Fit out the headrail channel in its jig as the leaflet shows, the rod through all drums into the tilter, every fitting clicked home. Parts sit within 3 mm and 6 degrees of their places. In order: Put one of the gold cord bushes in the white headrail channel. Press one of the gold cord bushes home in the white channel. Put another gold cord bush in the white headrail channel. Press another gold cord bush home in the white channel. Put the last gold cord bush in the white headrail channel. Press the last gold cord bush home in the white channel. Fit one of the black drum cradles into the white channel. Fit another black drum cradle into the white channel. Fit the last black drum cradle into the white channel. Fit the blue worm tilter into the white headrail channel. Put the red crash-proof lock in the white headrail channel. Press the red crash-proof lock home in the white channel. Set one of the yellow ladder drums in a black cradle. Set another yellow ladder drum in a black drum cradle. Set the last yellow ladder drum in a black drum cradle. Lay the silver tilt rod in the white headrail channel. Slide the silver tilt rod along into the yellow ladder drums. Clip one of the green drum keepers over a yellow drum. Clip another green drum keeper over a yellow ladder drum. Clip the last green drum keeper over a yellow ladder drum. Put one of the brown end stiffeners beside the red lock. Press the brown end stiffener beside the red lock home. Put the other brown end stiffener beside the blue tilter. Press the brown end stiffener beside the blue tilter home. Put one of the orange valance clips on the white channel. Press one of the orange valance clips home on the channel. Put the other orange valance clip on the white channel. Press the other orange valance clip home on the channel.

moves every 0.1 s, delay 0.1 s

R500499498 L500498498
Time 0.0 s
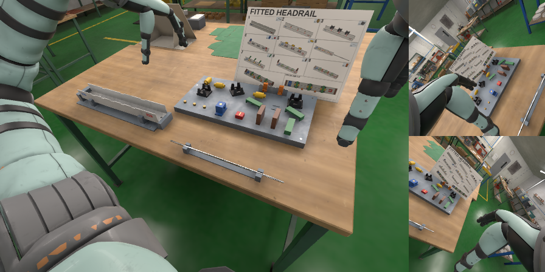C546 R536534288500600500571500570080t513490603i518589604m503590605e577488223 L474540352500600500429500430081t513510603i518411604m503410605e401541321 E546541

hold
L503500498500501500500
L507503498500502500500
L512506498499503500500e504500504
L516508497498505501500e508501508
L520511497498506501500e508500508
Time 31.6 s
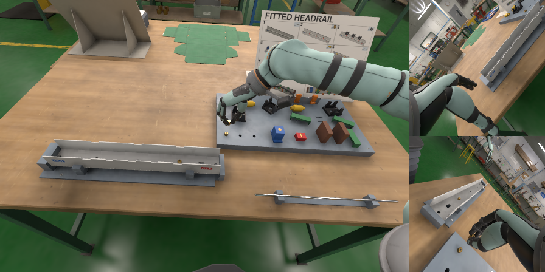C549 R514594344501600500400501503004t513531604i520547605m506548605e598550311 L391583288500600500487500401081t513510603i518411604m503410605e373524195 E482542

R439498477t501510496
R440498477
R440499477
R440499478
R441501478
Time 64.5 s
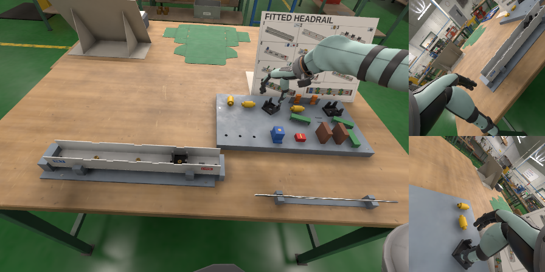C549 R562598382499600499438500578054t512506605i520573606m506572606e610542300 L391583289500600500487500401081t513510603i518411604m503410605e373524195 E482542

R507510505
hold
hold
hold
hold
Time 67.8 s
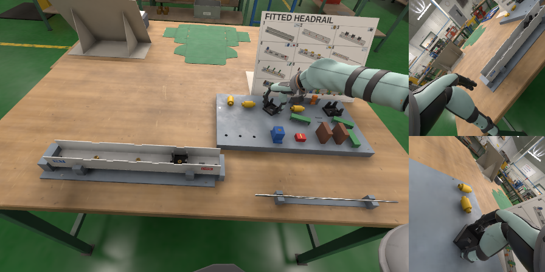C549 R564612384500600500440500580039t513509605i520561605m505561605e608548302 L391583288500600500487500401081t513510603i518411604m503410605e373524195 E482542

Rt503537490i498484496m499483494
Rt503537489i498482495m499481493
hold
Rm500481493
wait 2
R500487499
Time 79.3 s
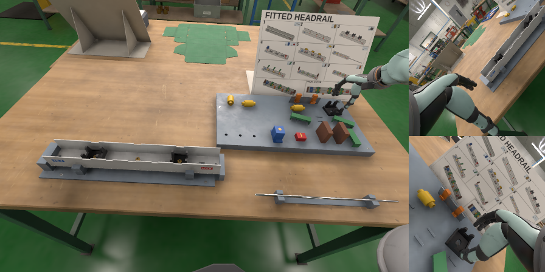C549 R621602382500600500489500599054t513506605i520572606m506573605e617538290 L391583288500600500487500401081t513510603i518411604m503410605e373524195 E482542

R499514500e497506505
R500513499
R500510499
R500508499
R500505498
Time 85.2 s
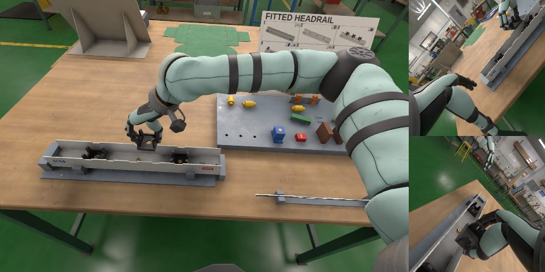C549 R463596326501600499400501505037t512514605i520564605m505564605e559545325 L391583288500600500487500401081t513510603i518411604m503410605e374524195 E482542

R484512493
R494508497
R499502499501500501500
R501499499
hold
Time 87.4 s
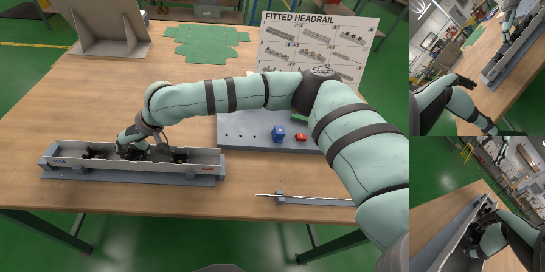C549 R458609324500600500400500504037t512514605i520564605m505564605e554554324 L391583288500600500487500401081t513510603i518411604m503410605e373524195 E482542

R501506499
R501506500
R501508500
R500510500
hold
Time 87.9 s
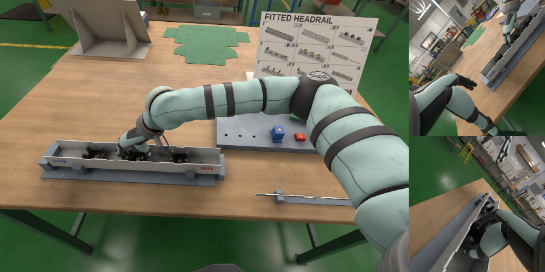C549 R458612325500600500400500504037t511513604i519563605m505563604e553556325 L391583289500600500487500401081t513510603i518411604m503410605e373524196 E482542

hold
R502505500
R502501500
R502498500
R502495499
R502494499
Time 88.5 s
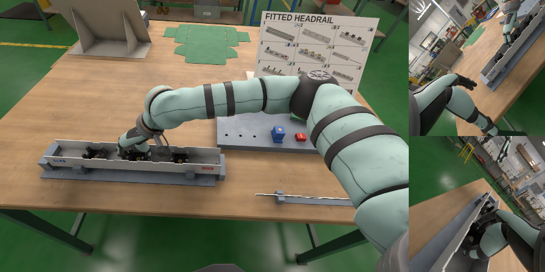C549 R458611324500600500400500504038t512513604i520563605m505564605e554555324 L391583289500600500487500401081t513510603i518411604m503410605e373524195 E482542

hold
hold
hold
hold
hold
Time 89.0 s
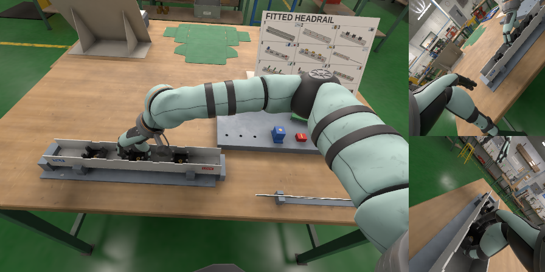C549 R458611324500600500400500504038t512513604i520564605m505564605e554555324 L392583288500600500487500401081t513510603i518411604m503410605e374524195 E482542

R501499499t503526493i499487497m500487496
R501500499t501508499i500496499m500496499
Rt500499500i500501500m500501500
Rt500499500i500501500m500501500
Rt500499500i500502500m500502500
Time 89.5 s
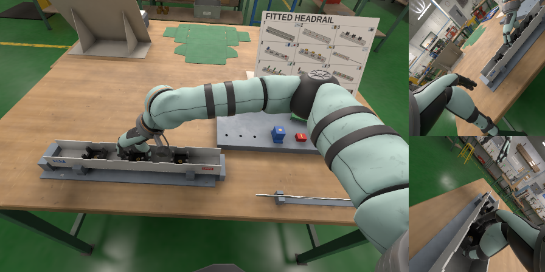C549 R458611324500600500400500504042t512511605i520565605m505566605e554555324 L391583288500600500487500401081t513510603i518411604m503410605e374524195 E482542

R502496499t500498500i500502500m500502500
R502484499t500494499i500506500m500506500
R504472500t501503500i500498500m500498500
R516467503t501513499i500494499m500494499
R531467507t501502500i500498500m500498500
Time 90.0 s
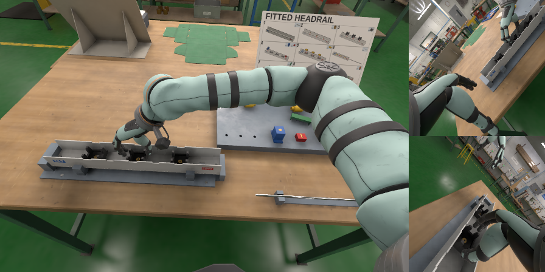C549 R461601325500600500400500504040t512513604i520566605m505566605e558549325 L392583288500600500487500401081t513510603i518411604m503410605e374524195 E482542

R547478511t500502500i500498500m500499500
R559491514t500498500i500501500
R563497515i500499500
R563499515
R563500515
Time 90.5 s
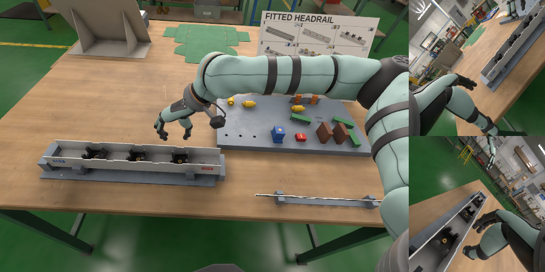C549 R491595332499600501400499504038t513514604i520564605m505565605e586545318 L391583288500600500487500401081t513510603i518411604m503410605e373524195 E482542

R562500515e545493474
R562500515e540490472
R563499515
R564499515
R563500515
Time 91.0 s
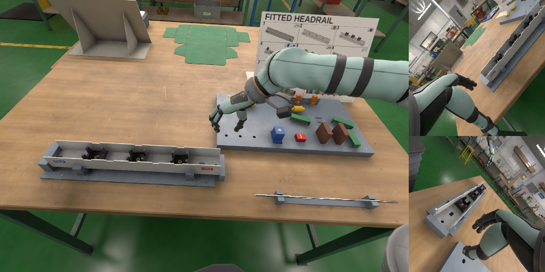C549 R522595340499600501400499504038t513514604i520564605m505565605e605542305 L391583289500600500487500401081t513510603i518411604m503410605e373524195 E482542

R562500515
R561501514
R555503513
R546505511
R533510507
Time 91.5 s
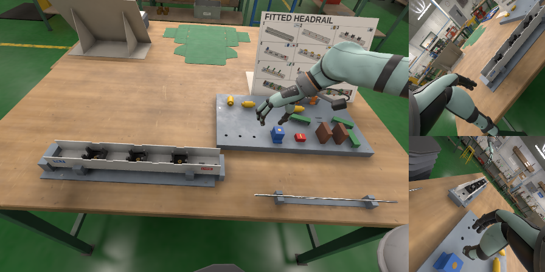C549 R556597349499600500400499504038t513514604i520564605m505565605e617538290 L391583289500600500487500401081t513510603i518411604m503410605e373524195 E482542

R521513504500499499500
R511509502
hold
hold
hold
hold
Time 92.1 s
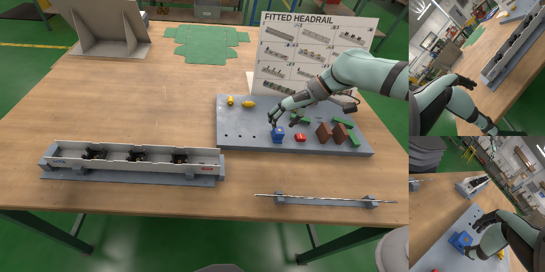C549 R562601350500600500400500503038t513514604i520564605m505565605e617539290 L391583289500600500487500401081t513510603i518411604m503410605e373524195 E482542

hold
R499499498
hold
R499498499
hold
hold
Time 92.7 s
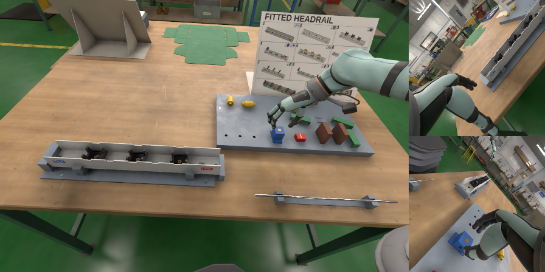C549 R561601350500600500400500503038t513514604i520564605m505565605e617539290 L391583289500600500487500401081t513510603i518411604m503410605e373524195 E482542

R501505499
R501512499
R500512499
R500509499
R500506499
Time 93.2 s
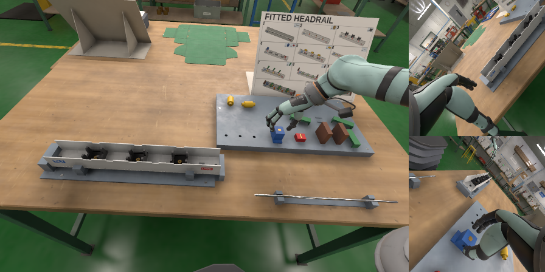C549 R561606350500600500400500503038t513514604i520564605m505565605e617541291 L391583289500600500487500401081t513510603i518411604m503410605e373524195 E482542

R500504499
hold
hold
Rt500502500i500497500m500498500
Rt500504500i500495500m500496500
R500499499i500495500m500496500
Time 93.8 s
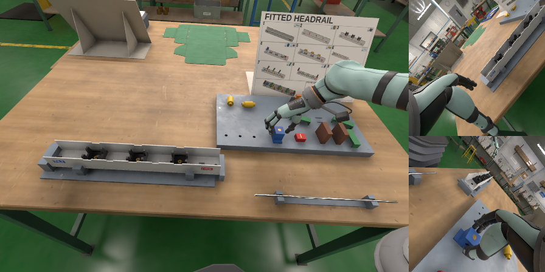C549 R561608350500600500400500503036t513515604i520563605m505564605e617542291 L391583289500600500487500401081t513510603i518411604m503410605e373524195 E482542

Rt500504500i500495500m500496500
Rt500503500i500495500m500496500
Rt500503500i500495500m500496500
Rt500501500i500499500m500496500
Rt500499500m500496500
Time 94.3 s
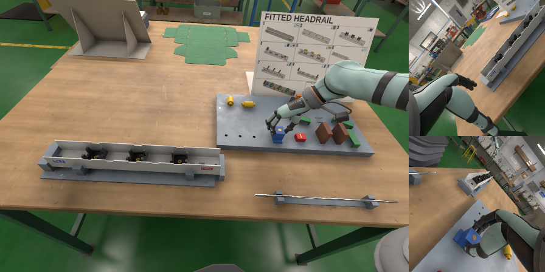C549 R561608350500600500400500503026t513518604i520557606m505558605e617542291 L391583289500600500487500401081t513510603i518411604m503410605e373524195 E482542

Rt500501500i500498499m501500500
Rt501511498i499493499m500497499
Rt502522494i499489497m500492497
Rt503527491i498486496m499488495
Ri498486495
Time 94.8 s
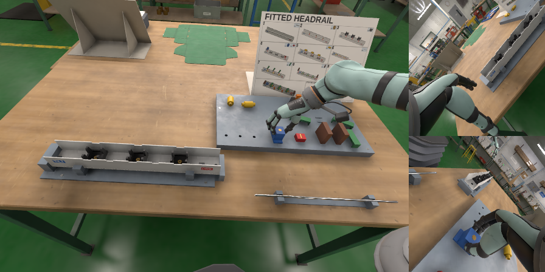C549 R561608350500600500400500503023t513520604i520556606m505556605e617542291 L391583289500600500487500401081t513510603i518411604m503410605e373524195 E482542

Rt502526491i498484495m499487495
hold
Rm500488495
hold
R501499499
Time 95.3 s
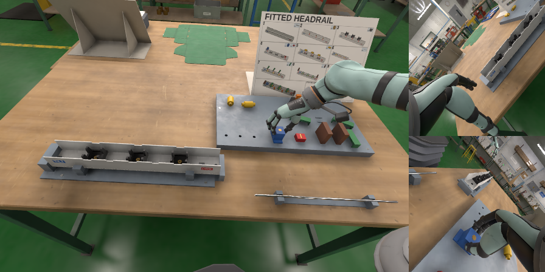C549 R561608350500600500400500503022t513520604i521555606m505555605e617542291 L391583289500600500487500401081t513510603i518411604m503410605e373524195 E482542

hold
hold
R501486499
R500471499
R493458498
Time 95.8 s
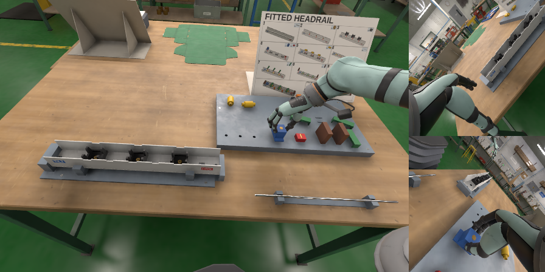C549 R561602350500600500400500503022t512520604i521554606m506555605e617539290 L391583289500600500487500401081t513510603i518411604m503410605e373524195 E482542

R483452496
R463463492t504527490i497486495e492491509
R443479490
R434490489
R433496488
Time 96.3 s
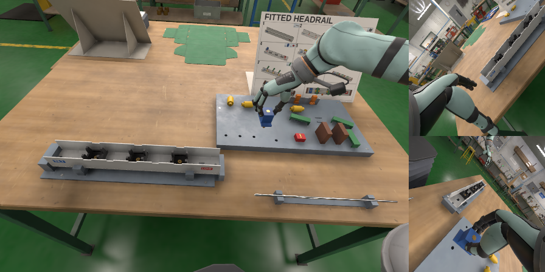C549 R538586347501600500400501503022t512520604i520555606m506555605e612537297 L391583289500600500487500401081t513510603i518411604m503410605e373524196 E482542

R433498488
R433499488e464508534
R433499487e459505533
R433498487e454505531
R432498488e450504528
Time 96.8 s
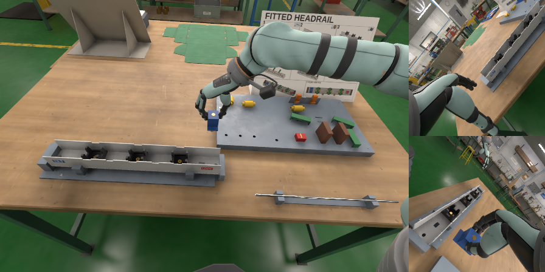C549 R500586340501600500400501503022t512520604i520555606m506555605e591540315 L391583288500600500487500401081t513510603i518411604m503410605e373524195 E482542

R432499488e444504525
R433500488e441503520
R433499487e439501514
R434498487e436501509
R434499488e436502503
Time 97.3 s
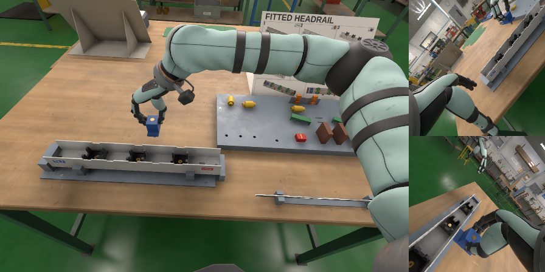C549 R463586334501600499400501503022t512520604i520555606m506555605e558541324 L391583288500600500487500401081t513510603i518411604m503410605e373524195 E482542

R433500488e435503496
R433499488e433503489
R434500488e433505482
R437502488
R445506490
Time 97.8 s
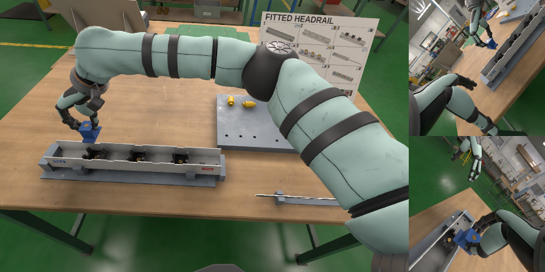C549 R426586328502600499400502503022t512520604i520555606m506555605e521542317 L391584288500600500487500401081t513510603i518411604m503410605e374524195 E482542

R457513492t505527490
R476519495
R494521498
R501513500
R502504500
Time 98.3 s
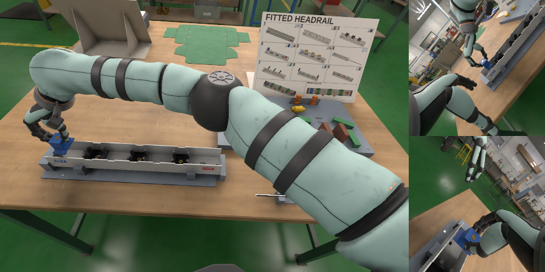C549 R413595326501600500400501503022t514520604i520555606m506555605e507549308 L392584289500600500487500401081t513510603i518411604m503410605e374524195 E482542

hold
hold
Rt502527490
hold
R504498500
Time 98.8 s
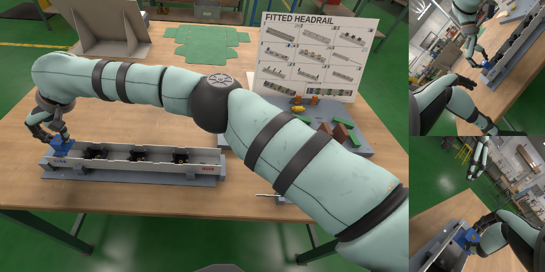C549 R413596326500600500400500503022t514520604i520555606m506555605e507549308 L392584289500600500487500401081t513510603i518411604m503410605e374524195 E482542

hold
R503498499
hold
hold
R500499500498499499500t501526490
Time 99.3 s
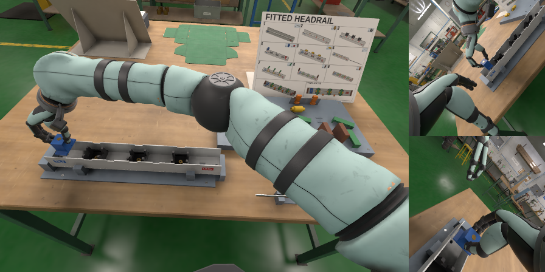C549 R414596326500600500400500503022t514520604i520555606m506555605e508549309 L392584289500600500487500401081t513510603i518411604m503410605e374524195 E482542

R500501500497498498500
R501503499498498499500
R501505499
R502510499
R503514499
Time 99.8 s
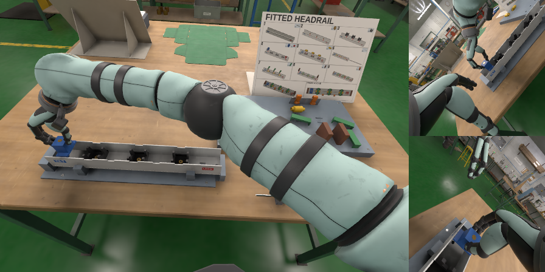C549 R413599326502600497400502501022t513520604i520555606m506555605e505552306 L392584289500600500487500401081t513510603i518411604m503410605e374524195 E482542

R502515499
R502513499
R502510499
R502507499
R502506499
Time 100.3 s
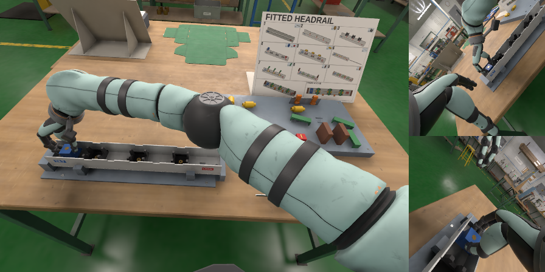C549 R413607326502600497400502501022t513520604i520555606m506555605e505556305 L392584289500600500487500401081t513510603i518411604m503410605e374524195 E482542

R502506499
R502507499
R501509499
R501509499
hold
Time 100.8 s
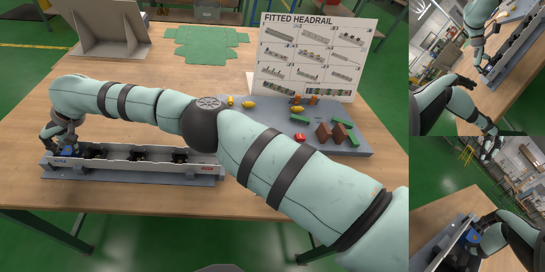C549 R412608327501600497400501501022t513520604i519554605m506554604e503557305 L391584289500600500487500401081t513510603i518411604m503410605e373524196 E482542

R502504500
R503500500
R503497499
R503494499
R503494499
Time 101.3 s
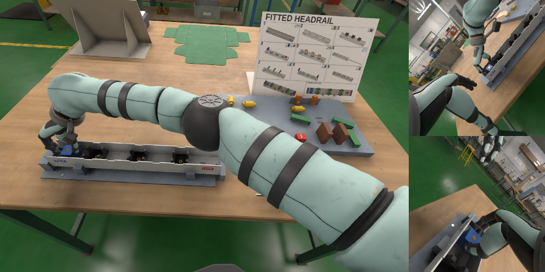C549 R413607326502600497400502501022t513520604i520554605m506555604e505557305 L392584289500600500487500401081t513510603i518411604m503410605e374524195 E482542

hold
hold
hold
R502498499t502521494i499489497m499492497
R502500499t500507499i500496499m500497499
Rt500499500i500501500m500501500
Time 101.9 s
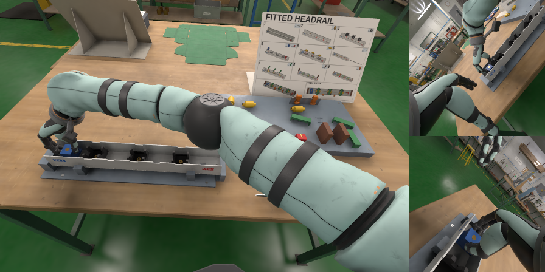C549 R413607326502600497400502501023t513519604i520555605m505555604e505557305 L392583289500600500487500401081t513510603i518411604m503410605e374524195 E482542

Rt500499500m500501500
Rt500499500i499502500m500502500
R503496499t500498500i500502500m500502500
R502488499t500495500i500507500m500506500
R502480498t500497500m500506500e499487502
